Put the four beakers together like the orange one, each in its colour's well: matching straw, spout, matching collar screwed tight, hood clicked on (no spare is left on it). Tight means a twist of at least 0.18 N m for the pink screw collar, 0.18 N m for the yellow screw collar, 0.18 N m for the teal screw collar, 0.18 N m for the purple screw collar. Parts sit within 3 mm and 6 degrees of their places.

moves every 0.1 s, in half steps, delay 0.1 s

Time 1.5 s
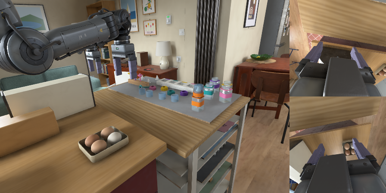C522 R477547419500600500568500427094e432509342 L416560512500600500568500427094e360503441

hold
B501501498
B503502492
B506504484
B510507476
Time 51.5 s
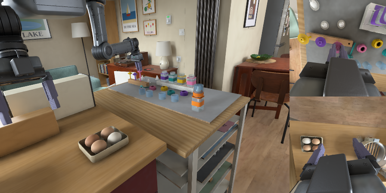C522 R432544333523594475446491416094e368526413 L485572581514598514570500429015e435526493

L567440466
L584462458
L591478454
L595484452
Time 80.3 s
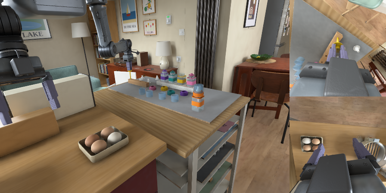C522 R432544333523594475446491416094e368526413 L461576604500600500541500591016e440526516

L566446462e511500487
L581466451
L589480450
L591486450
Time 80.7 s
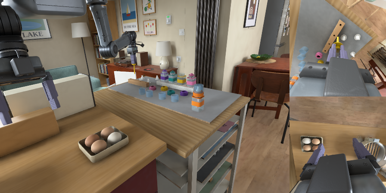C522 R432544333523594475446491416094e368526413 L476565595500600500541500591015e442527513

L591484450
L589484450
L589484450
L591484450
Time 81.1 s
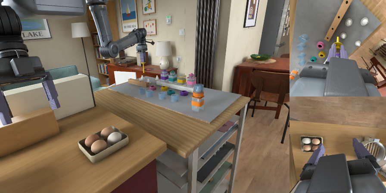C522 R432544333523594475446491416094e368526413 L497561584500600500540500591015e444526514

L591484452e531496507
L591484452e537496507
L591484450e537494509
L591484448e541490512
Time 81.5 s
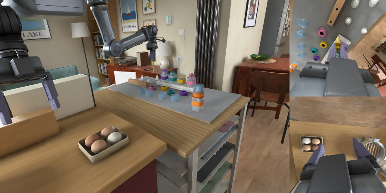C522 R432544333523594475446491416094e368526413 L517558573500600500540500591015e451525516

L591484450e545488510
L589484450
L589484450
L591484450
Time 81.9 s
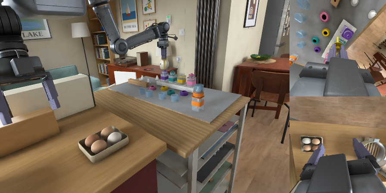C522 R432544333523594475446491416094e368526413 L537554561500600500541500591015e462522519

L591484450
L589490452
L580500455
L553516471
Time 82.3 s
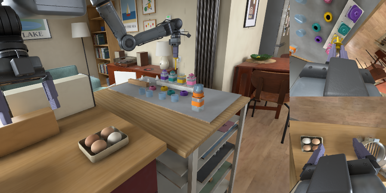C522 R432544333523594475446491416094e368526413 L557552550500600500541500591015e475516520

L523528486
L504522496
hold
L500500500
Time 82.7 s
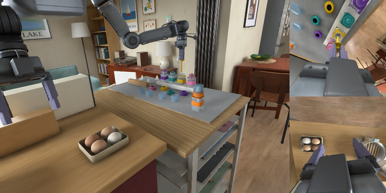C522 R432544333523594475446491416094e368526413 L562556548500600500540500591015e477516519

hold
hold
hold
hold
L500522502498502498500
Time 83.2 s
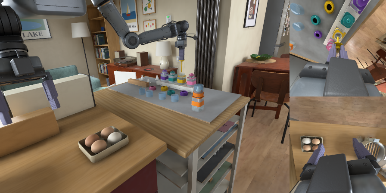C522 R432544333523594475446491416094e368526413 L562556547500600500541500591015e477516519

L502546502498500496500
L500568500498500496500
L500580500
L500574500
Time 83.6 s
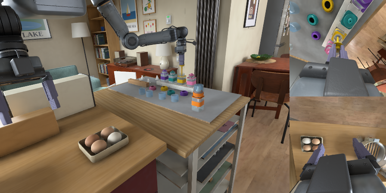C522 R432544333523594475446491416094e368526413 L562567548502600498541500591015e476516517

L500558500
L502540500
L500526500
L500514502
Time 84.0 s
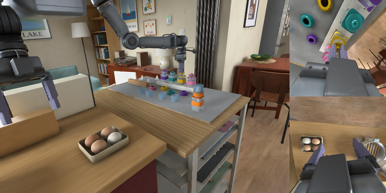C522 R432544333523594475446491416094e368526413 L562580548503600499541500591015e476516517

L500508502
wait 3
L500500500500500500517
hold
hold
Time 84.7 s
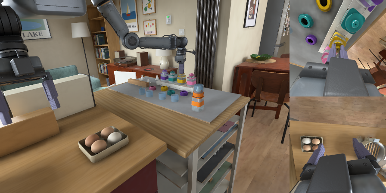C522 R432544333523594475446491416094e368526413 L562581548503600499541500591015e476516517

hold
hold
hold
L498492502502504500500
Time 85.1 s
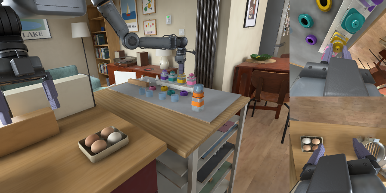C522 R432544333523594475446491416094e368526413 L562581548503600499541500591032e476516517

L496476504502512502500
L484472525502524504513
L465478557503540506500
L448490582505550509500
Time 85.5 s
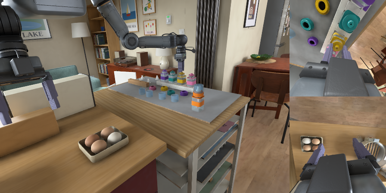C522 R432544333523594475446491416094e368526413 L559576552501600500554500584032e474517520

L443496591507552509500
L441498595507552507500
L441500595507552507500
L443502595508552505500
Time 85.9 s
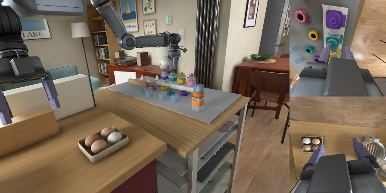C522 R432544333523594475446491416094e368526413 L546575572496600506582500557045e467518529

L445500595508554503500e468496545
L443500593510552503500
L443500595510552503500
L445500593510552503500
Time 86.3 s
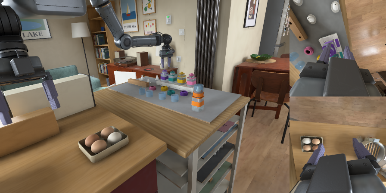C522 R432544333523594475446491416094e368526413 L534575593498599515598499519045e460517538

L445500593510552501500
L450510586510552499500
L459528573510554497500
L473550552510554497500
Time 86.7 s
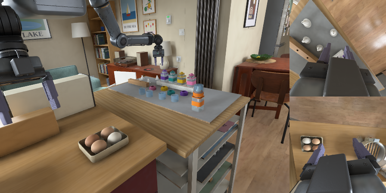C522 R432544333523594475446491416094e368526413 L523577613505597522598500478045e451513549

L487572529508552497500
L497576512506544497500e481480532
L500558502506530497500e492486519
L500534500504516496500e497494508
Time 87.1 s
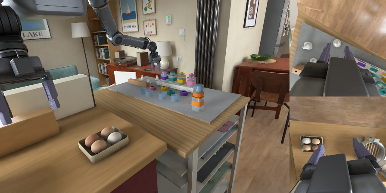C522 R432544333523594475446491416094e368526413 L520592619515596524583500445045e446509556

L502514498
hold
L500500500500500500500
hold
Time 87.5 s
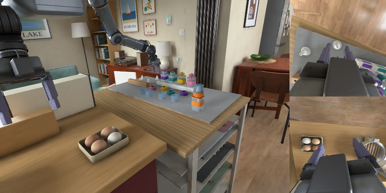C522 R432544333523594475446491416094e368526413 L520595619518595524581500441045e446509556

hold
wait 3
L502500498
hold
hold
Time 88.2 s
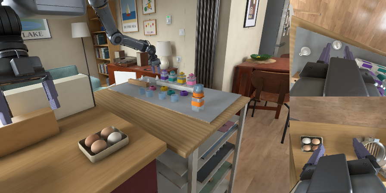C522 R432544333523594475446491416094e368526413 L520595619518595524581500441045e446509556

hold
L500516498
L502532496
L502548496
L500554498
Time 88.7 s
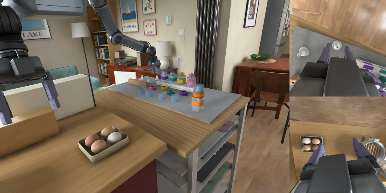C522 R432544333523594475446491416094e368526413 L521600618518595524581500441045e450508556

L500540500
L500522500
hold
hold
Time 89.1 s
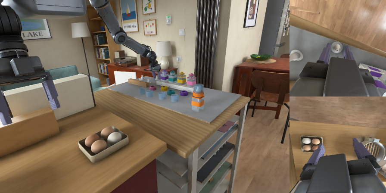C522 R432544333523594475446491416094e368526413 L521607618518595524581500441045e454508556

L498500500500500500475
hold
hold
hold
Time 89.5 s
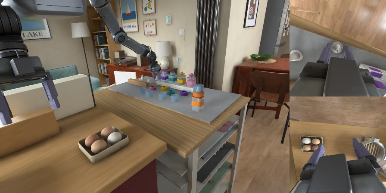C522 R432544333523594475446491416094e368526413 L520607618518595524581500441041e453508556

hold
hold
L500498500
L502482500
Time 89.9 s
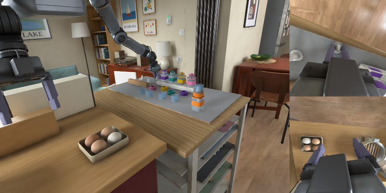C522 R432544333523594475446491416094e368526413 L520607618518595524581500441024e453508556

L502460500
L502430500498502500500
L501410494498506502500
L514406477500512500500
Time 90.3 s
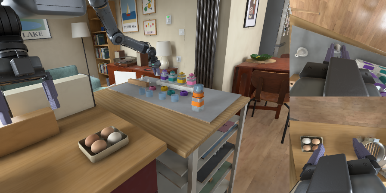C522 R432544333523594475446491416094e368526413 L521593618518596523579500439024e446509556

L528418454500520500500
L540444431500522500500
L552468416500522500500
L557482405498520500500
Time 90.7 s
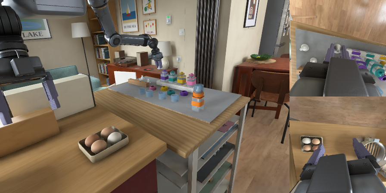C522 R432544333523594475446491416094e368526413 L527580607521595521571500429024e443511553

L557484405498520500500
L557484407500520502500
L557484407500520500500
L557484407500520500500
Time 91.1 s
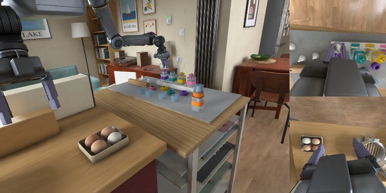C522 R432544333523594475446491416094e368526413 L542576583524595517557500418024e449516545

L555486407500520500500
L555484407498520500500e536504479
L555484407498520500500e540502478
L554484411500520500500
